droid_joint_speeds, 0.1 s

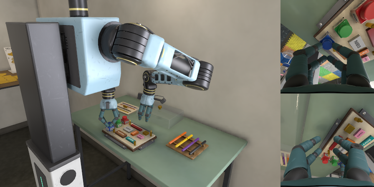R joints 64 24 -96 99 -111 71 48, 371 -6 77, -7 14 -99, -87 -49 0, 30, tips 19 -23 131, 19 23 131, -19 23 131, -19 -23 131. L joints 63 42 -114 131 -130 68 55, 210 88 61, -10 -11 -99, 73 -69 0, 20, tips 19 18 131, 19 -19 131, -19 -8 127, -19 7 127. Torso joints 781. Base. Camera -318 -652 557, 67 66 -35, 70 -71 0

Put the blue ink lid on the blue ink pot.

[0.00, 0.00, 0.00, 0.00, 0.00, 0.00, 0.00, 0.73, 0.000, 0.000, 0.000, 0.000, 0.000, 0.000, 0.000, 0.000, 0.000, 0.000, 0.000, 0.000, 0.00, 0.00, 0.00, 0.00, 0.00, 0.00, 0.00, 0.95, 0.000, 0.000, 0.000, 0.000, 0.000, 0.000, 0.000, 0.000, 0.000, 0.000, 0.000, 0.000, 0.000, 0.000, 0.000, 0.00]
